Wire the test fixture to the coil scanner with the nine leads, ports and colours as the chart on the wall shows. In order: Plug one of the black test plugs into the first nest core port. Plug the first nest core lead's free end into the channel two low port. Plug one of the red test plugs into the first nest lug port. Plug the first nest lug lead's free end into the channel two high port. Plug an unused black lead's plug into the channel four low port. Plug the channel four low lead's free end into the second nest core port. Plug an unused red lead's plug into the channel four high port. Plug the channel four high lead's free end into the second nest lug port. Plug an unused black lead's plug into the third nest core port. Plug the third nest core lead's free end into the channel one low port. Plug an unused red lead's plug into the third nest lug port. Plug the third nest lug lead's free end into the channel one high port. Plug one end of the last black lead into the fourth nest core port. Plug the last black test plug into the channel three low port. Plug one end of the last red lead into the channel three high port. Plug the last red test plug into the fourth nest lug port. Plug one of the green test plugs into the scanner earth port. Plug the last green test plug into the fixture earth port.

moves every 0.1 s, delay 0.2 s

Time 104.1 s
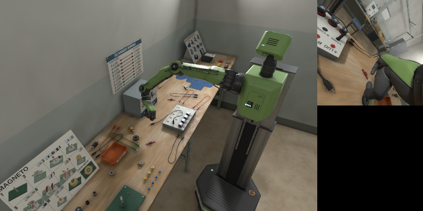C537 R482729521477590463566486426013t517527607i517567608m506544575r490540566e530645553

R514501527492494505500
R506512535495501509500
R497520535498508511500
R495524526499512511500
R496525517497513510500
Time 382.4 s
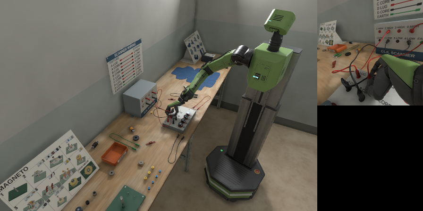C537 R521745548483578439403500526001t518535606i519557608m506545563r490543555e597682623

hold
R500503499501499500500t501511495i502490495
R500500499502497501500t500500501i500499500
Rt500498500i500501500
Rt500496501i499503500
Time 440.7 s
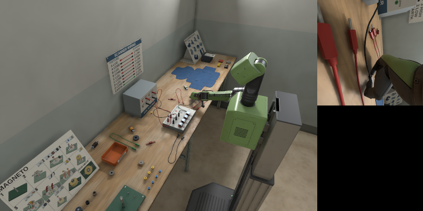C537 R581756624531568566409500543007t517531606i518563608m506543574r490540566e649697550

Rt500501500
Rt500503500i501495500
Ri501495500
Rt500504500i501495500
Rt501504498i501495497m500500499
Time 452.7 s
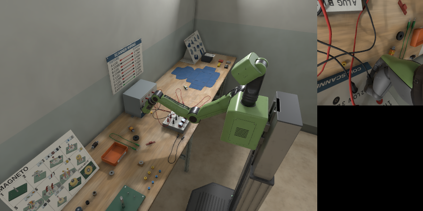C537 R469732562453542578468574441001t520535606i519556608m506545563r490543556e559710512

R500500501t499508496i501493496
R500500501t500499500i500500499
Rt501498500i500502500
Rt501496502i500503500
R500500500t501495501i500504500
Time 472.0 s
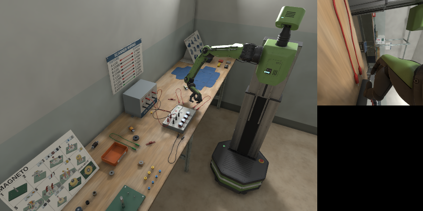C537 R572746591467563430585488449013t518527606i517567608m506544574r490541566e598653641

R499515500506506504500
R498512501504506502500
R497509502502505501500
R497506503502504501500
R498503502
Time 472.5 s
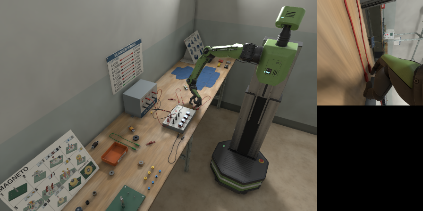C537 R570753592456566439581499441013t518527606i517567608m506544574r490541566e601656642

R500501500500501500500
hold
hold
R500500500500500500500
R499502501500501501500
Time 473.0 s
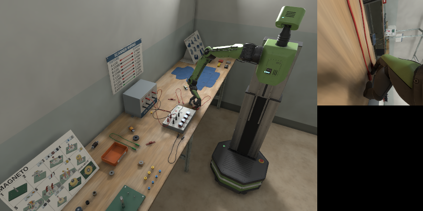C537 R570755592454567442579500438013t518527606i517567608m506544574r490541566e602656643

R498504501500502501500
R499504501500503501500
R500504500500503501500
R500505500500503501500
R500500500500500500500
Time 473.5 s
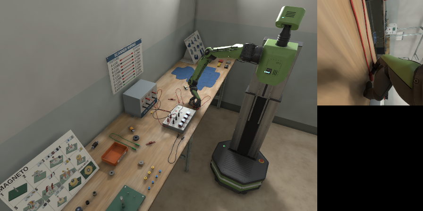C537 R569756593451566443576502435013t517527606i517567608m506544574r490541566e604658643

R500500502
hold
hold
hold
hold
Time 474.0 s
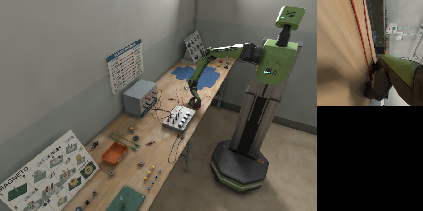C537 R569756593451566443576501435013t517527606i517567608m506544574r490541566e604658643

hold
Rt500504500i500496500
Rt500505500i500495500
hold
Ri501495500
Ri501495500
Rt500501500i501495500
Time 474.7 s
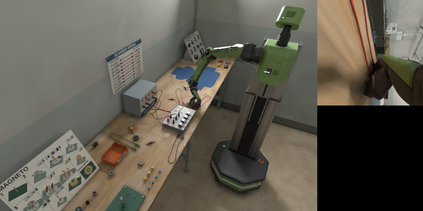C537 R569756593451566443576501435007t517532606i518564608m506544574r490541566e604658643

Rt500502500i500494500
Rt500503500i500494500
Rt500503500i501494500
Rt500503500i501494500
Rt501501498i501496497
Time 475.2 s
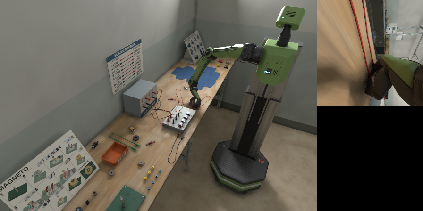C537 R569756592451566443576501435002t517534606i518559608m506544574r490541566e604658643

Rt501509494i502490493m500500497r500500498
R498501502500500500500t502515490i503484489r500500497
R499493501498497498500t502517490i503483489m500500497
R499485501496495495500t503518490i504482489m500500497r500500497
R500479500494494491500t502517491i502484490m500500497r500500497
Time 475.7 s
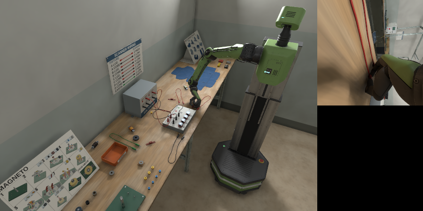C537 R569756593451566443577501436001t518535606i519557607m506544572r490541564e604658643

R500476499493495487500t501512494i501488493m500500497
R500479498494499485500t501509495i502491495m500500497r500500497
R499484498496502484500t501511494i501489494m500500497
R500487499497504483500t501510495m500500497r500501497
R500489499498504483500t501508496i500491495m500500497
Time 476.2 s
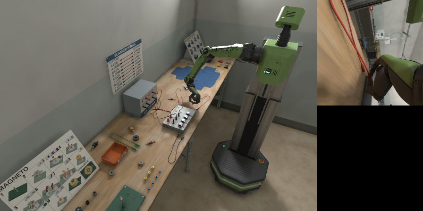C537 R570745592470568433578477442000t518535606i521557608m506544567r490541559e599655640

R500490499498505483500m500500497r500501498
R500490499498505483500m500501498r500501498
R500489500499504483500
R500488499499503483500
R500488498498503483500
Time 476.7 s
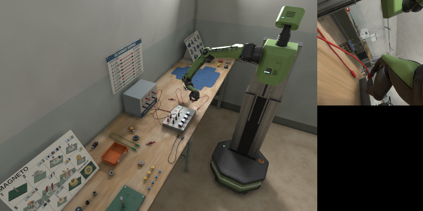C537 R570740592488573433561452437001t518535606i518557608m506545563r490542556e598657639

R500487498497503483500
R500486498497502482500
R500484498497501482500
R500484498497500483500
R499483498497499483500
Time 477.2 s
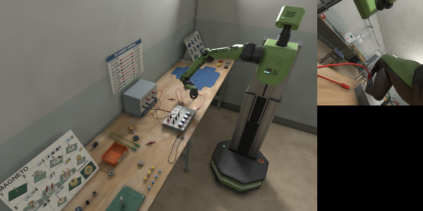C537 R571732591509571430538433437001t518535606i518557608m506545563r490542555e598660637

R499483497498499483500
R500483497498498482500
R500483497499498482500
R499485496500497483500
R499486496500497486500
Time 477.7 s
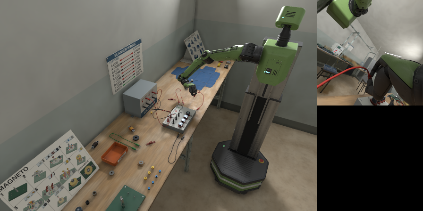C537 R571723590533561428515421440001t518535606i518557608m506545563r490542555e596662634

R499488496500498488500
R499491497501498490500
R499493497501499492500
hold
R500499499500500499500
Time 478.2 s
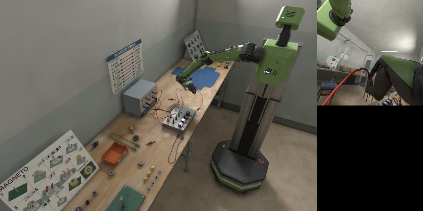C537 R571716588550552431499421439001t518535606i518557608m506545563r490542555e595663632

hold
hold
R500498500
R500491500e500491500
R501483500e500483500
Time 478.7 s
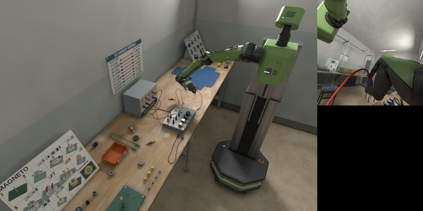C537 R571716588551551431497421439001t518535606i518557608m506545563r490542555e595663632

R501476500e499478500
R502473500e498476500
R501473500e498476499
R501474499e499477499
R501477499e500478500
